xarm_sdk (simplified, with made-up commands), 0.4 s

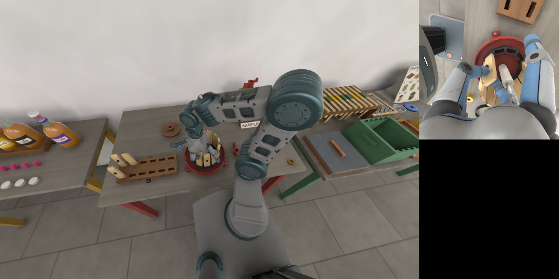R 357 129 173, 0 -1 -100, 85 -53 1, 6, tips 0 -13 156, 98 0 156, 0 13 156, -98 0 156. Base. Head -12 54. Camera 12 148 760, 58 -12 -81, -21 -98 0
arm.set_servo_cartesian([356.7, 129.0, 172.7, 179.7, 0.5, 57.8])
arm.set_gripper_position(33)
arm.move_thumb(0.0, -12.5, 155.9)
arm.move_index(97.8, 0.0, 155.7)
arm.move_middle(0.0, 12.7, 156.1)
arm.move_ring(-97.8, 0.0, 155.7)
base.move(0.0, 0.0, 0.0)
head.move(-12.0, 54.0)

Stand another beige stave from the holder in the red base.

arm.set_servo_cartesian([356.5, 128.9, 154.9, 179.7, 0.3, 57.8])
arm.set_gripper_position(0)
arm.move_thumb(0.0, -0.8, 148.7)
arm.move_index(97.4, 0.0, 155.9)
arm.move_middle(0.0, -7.3, 144.1)
arm.move_ring(-97.4, 0.0, 155.9)
